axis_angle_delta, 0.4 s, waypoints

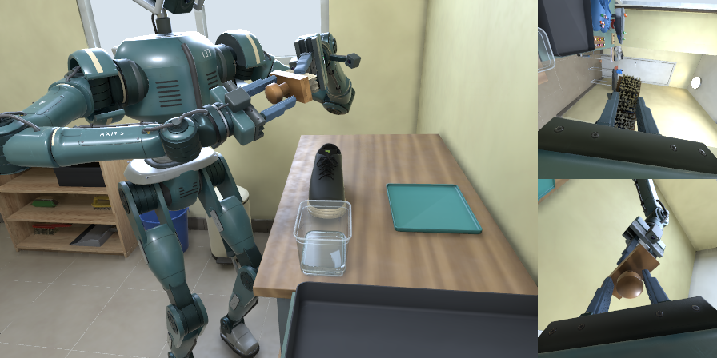R 493 -6 354, 13 97 22, -84 -1 55, 51. L 495 52 367, 55 -82 -16, -2 -21 98, 29. Base. Camera 1064 -482 517, -72 55 -42, 63 77 -7

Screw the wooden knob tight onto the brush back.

right position: -0.1 0.1 0.1; rotation: -0.11 -0.98 -0.14 6.9; gripper: 5.1
left position: 0.0 0.0 0.0; rotation: -0.87 0.49 -0.04 0.1; gripper: 0.0
base: 0.0 0.0 0.0
